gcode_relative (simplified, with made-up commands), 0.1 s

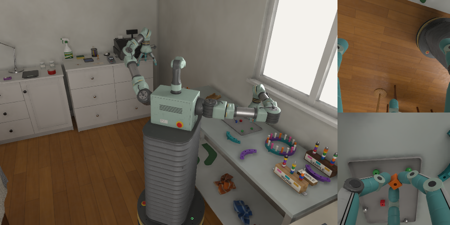R 357 -492 121, 0 0 -100, -20 98 0, 16, tips 0 -14 147, 14 8 147, -15 9 147. L 498 414 399, 0 0 -100, 0 -100 0, 142, tips 0 82 147, 71 -41 147, -71 -41 147. Base. Camera -1323 -427 1044, 82 29 -49, 34 -94 2

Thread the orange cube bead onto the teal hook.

T1 G91 G1 X-14.6 Y-18.2 Z3.9 A0.1 B-0.1 C-1.0 S0.8
T1 M100 (index) -0.4 1.4 0.1
